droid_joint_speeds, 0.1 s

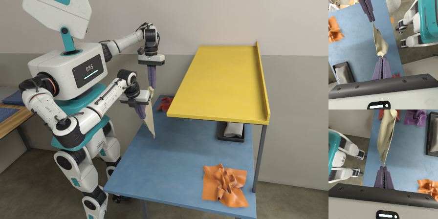R joints 78 28 -72 110 91 -85 -16, 390 4 238, -4 36 -93, 99 11 0, 2. L joints 109 57 -90 121 111 -90 -26, 367 188 305, 0 -16 -99, -100 3 0, 3. Torso joints 409. Base. Camera 887 -815 841, -36 77 -52, 92 37 -9

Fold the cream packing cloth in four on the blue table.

[0.41, -0.33, -0.06, -0.21, 0.17, -0.53, 0.22, 1.00, -0.06, 0.15, -0.02, 0.10, -0.07, 0.11, 0.16, 1.00, 0.000, 0.000, 0.000, 0.00]
